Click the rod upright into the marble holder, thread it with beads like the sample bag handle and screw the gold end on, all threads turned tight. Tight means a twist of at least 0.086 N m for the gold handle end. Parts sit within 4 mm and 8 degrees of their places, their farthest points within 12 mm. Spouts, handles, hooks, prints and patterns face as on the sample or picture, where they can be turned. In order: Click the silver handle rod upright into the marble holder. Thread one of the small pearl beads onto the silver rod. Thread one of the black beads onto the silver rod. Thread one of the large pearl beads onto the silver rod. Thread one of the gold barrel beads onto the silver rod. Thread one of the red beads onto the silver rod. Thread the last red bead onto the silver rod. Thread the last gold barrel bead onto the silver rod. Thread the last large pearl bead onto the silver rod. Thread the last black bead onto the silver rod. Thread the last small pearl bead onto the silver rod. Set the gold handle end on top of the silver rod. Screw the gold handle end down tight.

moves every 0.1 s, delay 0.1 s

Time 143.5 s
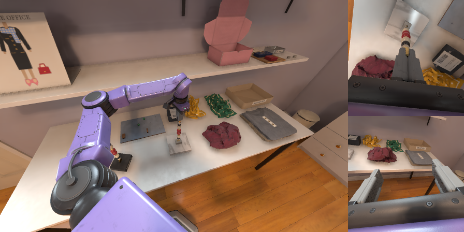C545 R629598220503512599592462501094e570648189 L505621360500600500456500590005e426574334 E534545

L500500500500563500500
L500500499500563500500
L500500499500563500500
L500500499500563500500e501496500
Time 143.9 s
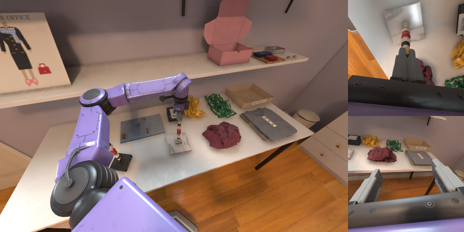C545 R629598220503512599592462501094e570648189 L505621360500600500531500595005e425571334 E534545

L500500499500563500500
L500500499500564500500
L500500499500564500500
L500500499500564500500
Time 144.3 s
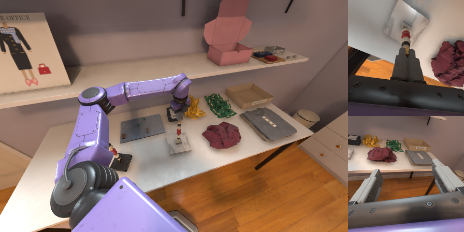C545 R629598220503512599592462502094e569648189 L505621360500600500589500546005e425569334 E534545

L500500499500563500500
L500500499500563500500
L500499499500563500500
L500499499500563500500e501498500
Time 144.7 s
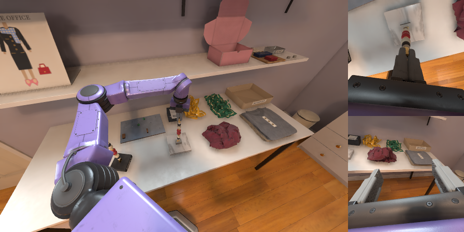C545 R629598220503512599592462501094e569648189 L505621360500600500596500471005e425567333 E534545

L500499499500563500500
L500499499500564500500
L499499499500564500500
L499499499500564500500
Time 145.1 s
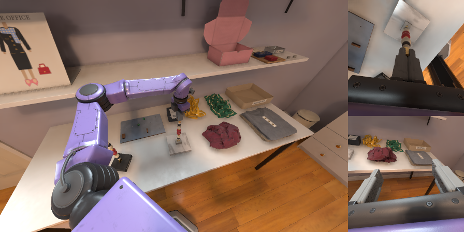C545 R629598220503512599592462502094e569648189 L505621360500600500548500412005e426565333 E534545

L499499499500563500500
L499499499500563500500
L499499500500563500500
L499499500500563500500
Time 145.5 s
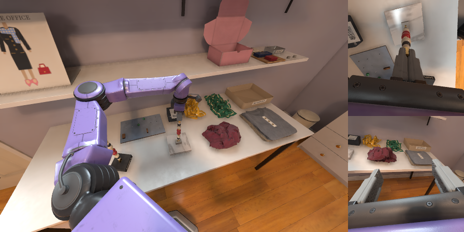C545 R629598220503512599592462502094e569648189 L505621360500600500473500404005e425563333 E534545

L499499500500563500500
L500499500500563500500e501498500
L500499500500564500500
L500499500500564500500
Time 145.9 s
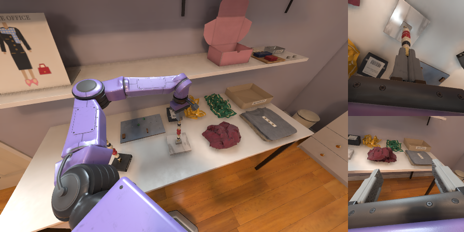C545 R629598220503512599592462501094e569648189 L505621360500600500413500450005e426561333 E534545

L500499500500564500500
L500499500500560500500
L500499500500542500500
L500499500500521500528
